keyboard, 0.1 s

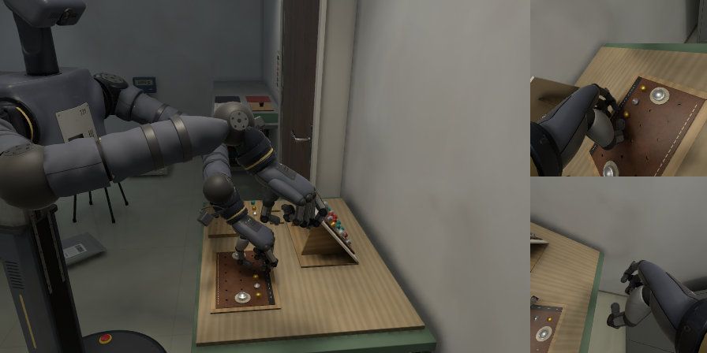R 53 371 639, 0 100 0, 98 0 -20, 28, tips 16 17 107, 16 77 108, 6 43 74, -10 40 66, -21 39 59. L -17 588 809, 0 100 0, -93 0 36, 10, tips 19 -29 106, 18 -64 107, 7 -44 67, -10 -43 59, -22 -40 54. Base. Camera 625, 0 39 92, 100 -1 0

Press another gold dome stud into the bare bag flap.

L> a1 r2 w15 middle -1 0 2 ring 0 1 2 little 0 0 2
